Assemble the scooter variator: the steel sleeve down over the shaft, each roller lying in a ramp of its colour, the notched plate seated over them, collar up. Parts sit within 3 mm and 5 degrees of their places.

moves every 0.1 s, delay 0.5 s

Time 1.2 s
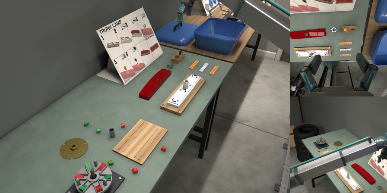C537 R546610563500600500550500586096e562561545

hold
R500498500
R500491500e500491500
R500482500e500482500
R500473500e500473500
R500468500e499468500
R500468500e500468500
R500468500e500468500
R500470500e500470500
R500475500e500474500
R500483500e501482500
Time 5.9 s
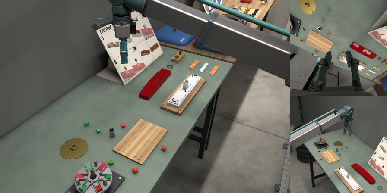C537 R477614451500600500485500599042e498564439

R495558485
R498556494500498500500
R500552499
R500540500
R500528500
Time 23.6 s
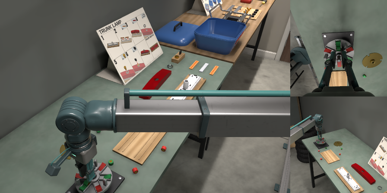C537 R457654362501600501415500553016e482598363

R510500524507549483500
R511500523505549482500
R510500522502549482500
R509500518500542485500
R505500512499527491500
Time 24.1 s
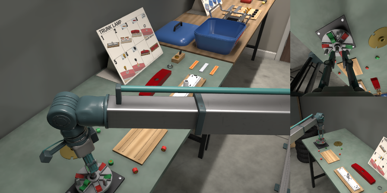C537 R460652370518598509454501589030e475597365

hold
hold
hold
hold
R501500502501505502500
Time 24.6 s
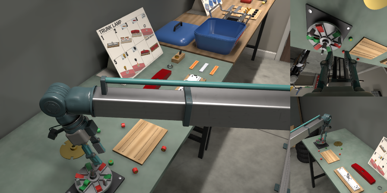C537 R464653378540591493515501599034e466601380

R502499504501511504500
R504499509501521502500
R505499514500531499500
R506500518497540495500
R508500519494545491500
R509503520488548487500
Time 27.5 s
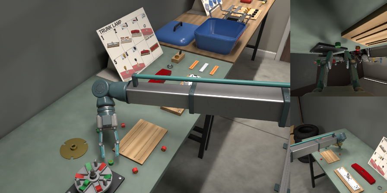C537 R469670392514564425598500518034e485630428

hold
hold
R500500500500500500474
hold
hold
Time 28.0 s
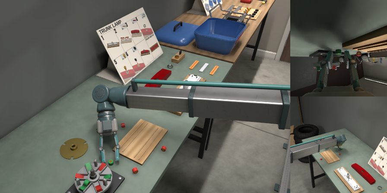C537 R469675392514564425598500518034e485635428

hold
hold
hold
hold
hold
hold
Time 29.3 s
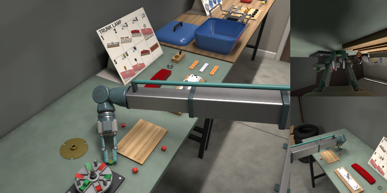C537 R469675392514564425598500518017e485635428

R505500500529466513500
R505501500530463516500
R504500500530462520500
R504500501528462523500
R503500500525462527500
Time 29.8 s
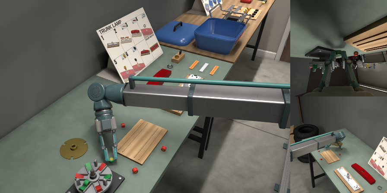C537 R470672392522577440593501536017e481626420

R502500500522462529500
R502500499518462532500
R501499498515462534500
R502499497511462535500
R502499496507462536500
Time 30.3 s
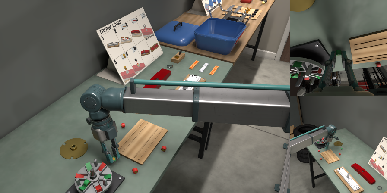C537 R472672392515598486562501579017e488615397

R502500496503465534500
R502501497501470530500
R501504498499478522500
R501507499499486515500
R500507499
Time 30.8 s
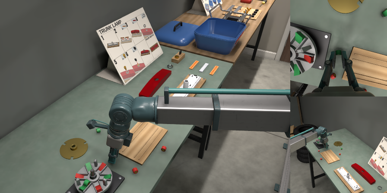C537 R472673392471596502511501599017e514616388

R500505500499497504500
R500502500
hold
hold
hold
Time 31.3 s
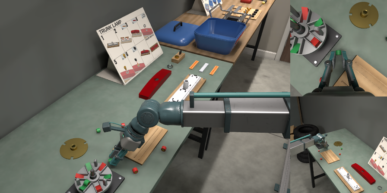C537 R473674390445583489480500598017e528624393

R500500500500500500515
R500500500500500500510
hold
hold
hold
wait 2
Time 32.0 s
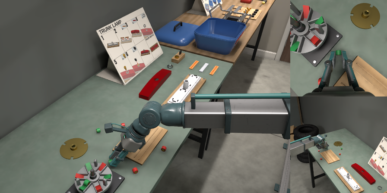C537 R473675391444582488479500598017e529625394

hold
hold
hold
R500494500500500500505
R500487500
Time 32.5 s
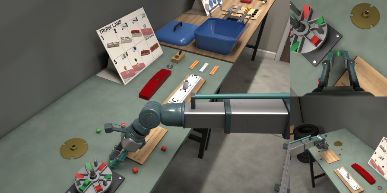C537 R473675391444582488479500598027e529625394

R500479500500503498500
R500476500500508497500
R499481500501517493500
R498489500501527489500
R497496500499536485500
R496499499498543483500
R497499499495547483500
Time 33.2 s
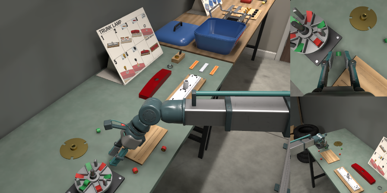C537 R473669391445583489482501598032e529620393

R497500498494549483500
R497500498491550483500
R497500498489549484500
R497500497486549486500
R497500497485548489500
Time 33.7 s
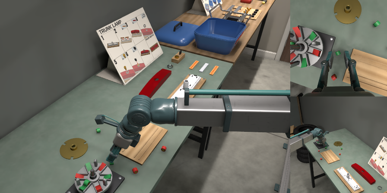C537 R472667390463592511531502595032e518613382

R497500497486543491500
R498500497488535494500
R498501498491524496500
R499502498495514498500
hold
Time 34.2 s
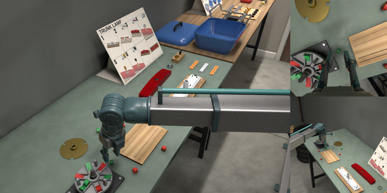C537 R471667389492599510585501553032e500610382

R500502500
hold
R500501500
hold
hold
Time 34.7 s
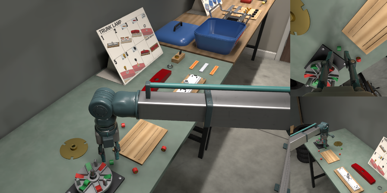C537 R470667388500600500598500521032e495610386

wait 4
R500505500
R501510500500501500500
R501514500
R502515500
R501513500
R501510500
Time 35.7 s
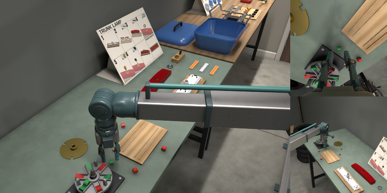C537 R470668388500600500598500521032e495610386

hold
hold
hold
R500500500500500500475
hold
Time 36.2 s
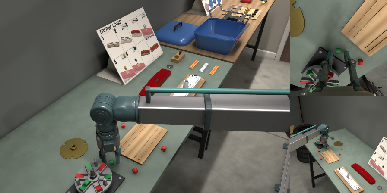C537 R470673388500600500598500520032e495615386

hold
hold
hold
hold
hold
hold
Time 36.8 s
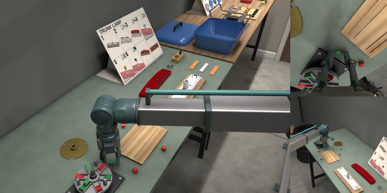C537 R470674388500600500598500520025e495615386

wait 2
R500493500
R500484500
R500468500
R500454500
R499447499
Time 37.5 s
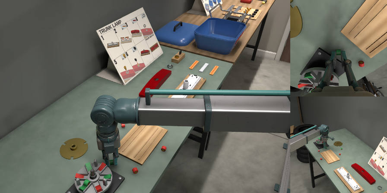C537 R470674388500600500598500520013e495615386

R496448496500498500500
R489460487500493500500
R480474476500487500500
R471488464500481500500
R466496459500478500500
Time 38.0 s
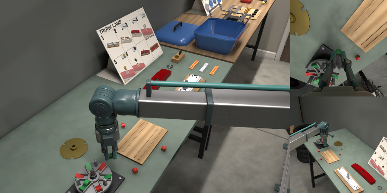C537 R470661388500600500598500520013e495604386

R471502465499481500500
R479505475499486500500
R489505486
R495503493
hold
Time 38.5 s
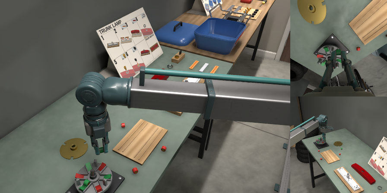C537 R462650378500600500593500538013e487594377

hold
hold
hold
hold
hold
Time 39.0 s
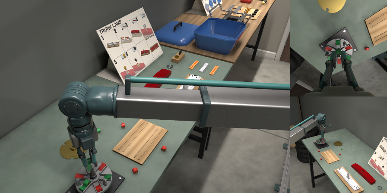C537 R457651371500600499587500549013e482596372

R500506500
R500512500
R500518500
R500521500
R500519500
R500516500
R500511500
R500508500
hold
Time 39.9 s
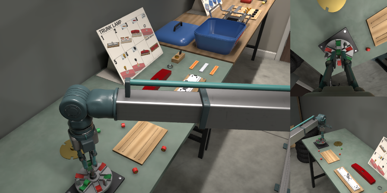C537 R457655371500600499587500549013e482600372

hold
R500501500
hold
hold
R500500500500500500514
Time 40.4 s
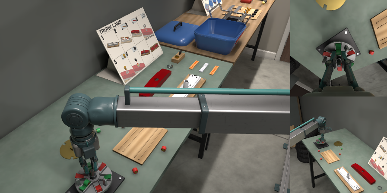C537 R457661371500600499587500549013e482604372

R500500500500500500503
hold
hold
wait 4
R500494500
R500487500
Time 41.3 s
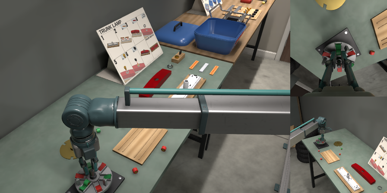C537 R457661371500600499587500549016e482604372

R500479500
R500475502
R499479511
R498487523
R497495542
R495499558500500500516
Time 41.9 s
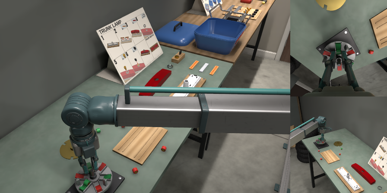C537 R457658371500600499587500549016e482601372

R495501571500501500500
R494503577
R494510580
R494519581501501500500
R494530578
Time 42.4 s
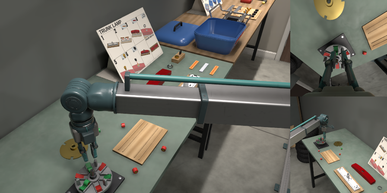C537 R456653383500600499587500549016e481597382

R495537571
R496534555
R497527538
R499515521
R500507510
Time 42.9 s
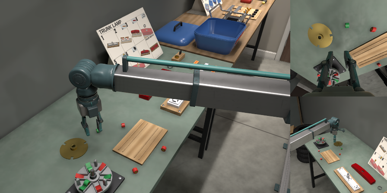C537 R453658415500600499588500548032e477601410

R500503503500501500500
hold
hold
R500500500500500500500
hold
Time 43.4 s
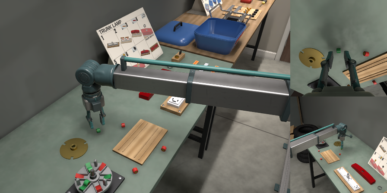C537 R451668431500600500588500548032e475610424

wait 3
R500505500
R499509500
R499514500500499500500
R499514500
R500512500
R500508500
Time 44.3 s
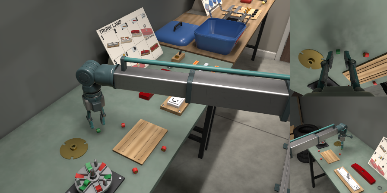C537 R451668431500600500588500547032e475611424

R500505500
hold
hold
R500500500500500500474
hold
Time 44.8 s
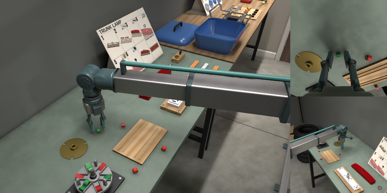C537 R451673431500600500588500548032e475615424

hold
hold
hold
hold
hold
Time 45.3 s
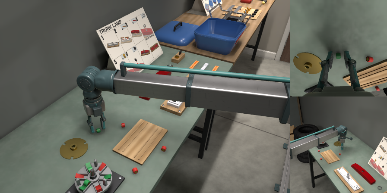C537 R451674431500600500588500548030e475616424

hold
R500493500
R500484499
R502468491500496500500
R504454481500491500500
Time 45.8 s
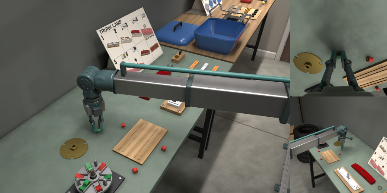C537 R451674431500600500588500548013e475616424

R507446462500482500500
R511448446500474500500
R514460433500468500500
R515474425500465500500
R516487421500463500500
R516495420500462500500
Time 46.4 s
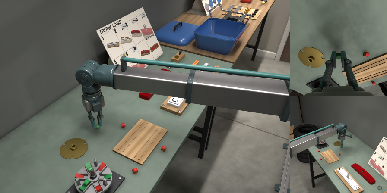C537 R452663427500600500585500553013e476604419

R516498420499462500500
R516499422499463500500
R514501431499467500500
R512503443500473500500
R508505461500482500500
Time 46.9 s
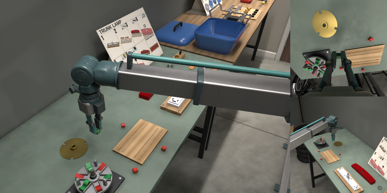C537 R458650399500600500552500585013e483594392

R504505477500489500500
hold
R500502496
hold
hold
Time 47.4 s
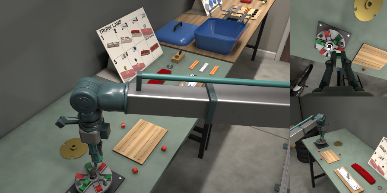C537 R464650370500600500507500600013e490595369

hold
hold
hold
hold
R501506500
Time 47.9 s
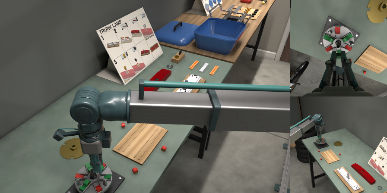C537 R465651366500600500501500600013e490596367

R502512500
R502518500
R501520500
R500520500
R500517500
R500512500
R500508500
hold
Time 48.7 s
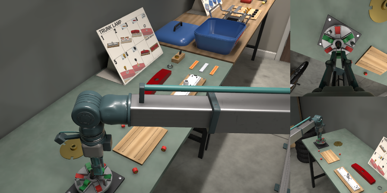C537 R465656366500600500501500600013e490600367

hold
hold
hold
R500500500500500500514
R500500500500500500503
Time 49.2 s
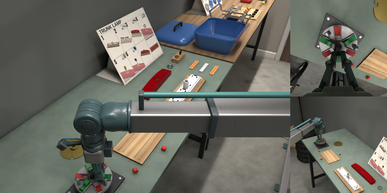C537 R465661366500600500501500600013e490604367

hold
hold
hold
hold
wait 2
R500494500
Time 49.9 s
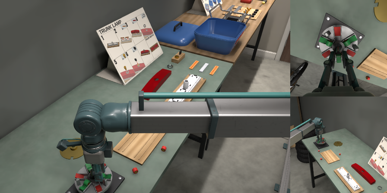C537 R465661366500600500501500600021e490604367

R500487500
R500478500
R502475502
R508479507500502500500
R518487515500504500500
R533495526500507500500
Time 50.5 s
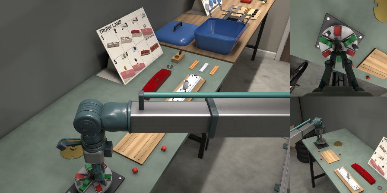C537 R465660366500600500501500600016e490603367

R545499536500510500516
R555500545500512500500
R561501548500513500500
R563505551500514499500
R564511551500514499500
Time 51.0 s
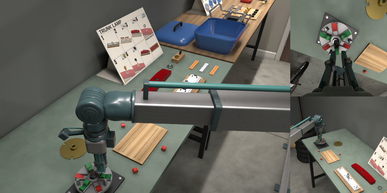C537 R470653371500600500504500600016e495597370

R563523550500514499500
R560534547500513500500
R551536540500511500500
R539532531500509500500
R524521519
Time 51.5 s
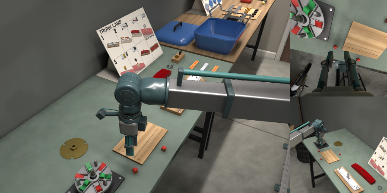C537 R494654390500600500523500597032e519598388

R512512510
hold
hold
hold
hold
